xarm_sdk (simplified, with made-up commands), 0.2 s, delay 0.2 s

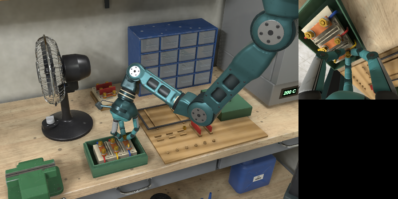R 504 88 75, 0 -1 -100, -10 -100 1, 17, tips 0 -19 152, 15 8 152, -12 7 153. Base. Camera -112 836 833, 48 -70 -53, -82 -57 2
arm.set_servo_cartesian([504.5, 87.9, 74.9, 179.6, -0.1, -5.7])
arm.set_gripper_position(96)
arm.move_thumb(0.0, -18.6, 152.1)
arm.move_index(14.6, 8.4, 151.8)
arm.move_middle(-12.5, 7.2, 153.1)
base.move(0.0, 0.0, 0.0)

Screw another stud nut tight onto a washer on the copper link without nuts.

arm.set_servo_cartesian([504.1, 89.0, 75.8, 179.9, -0.1, 1.4])
arm.set_gripper_position(0)
arm.move_thumb(0.0, -4.9, 145.7)
arm.move_index(-3.1, -2.0, 141.5)
arm.move_middle(7.0, -4.1, 140.4)
base.move(0.1, 0.0, 0.0)
